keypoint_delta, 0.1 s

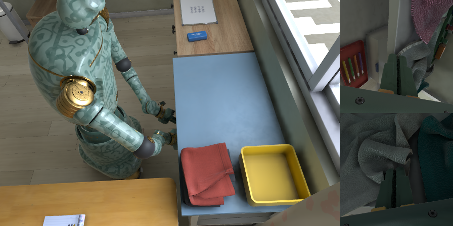R 45 1197 597, 80 57 20, 25 -2 -97, 3. L -15 1198 714, 80 57 -19, 56 -82 -11, 2. Base. Camera 1695, -5 83 55, 100 6 0

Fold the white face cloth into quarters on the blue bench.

R498493499501502495499502503 L498493500498504501503497500 B500500500
